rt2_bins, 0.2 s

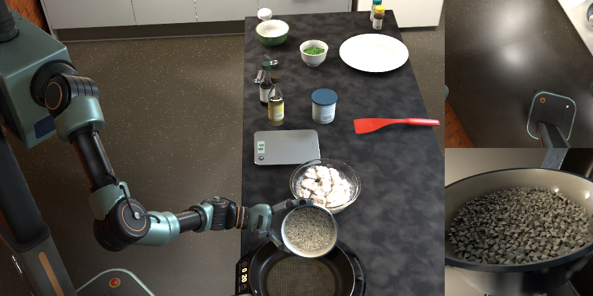R 401 -665 176, 67 -71 -21, -44 -16 -88, 123, tips 0 -72 146, 12 72 146, -12 65 147. L 335 332 564, 40 15 -91, 19 -98 -7, 126, tips 0 75 145, 12 -74 147, -12 -74 147. Camera -357 -1308 1396, 46 57 -68, 73 -68 -8

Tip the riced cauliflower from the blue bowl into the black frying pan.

0 126 127 129 135 117 125 36 128 128 128 128 128 128 128 128 128 128 128 128 128 128 128 0 128 128 128 128 128 128 128 128 128
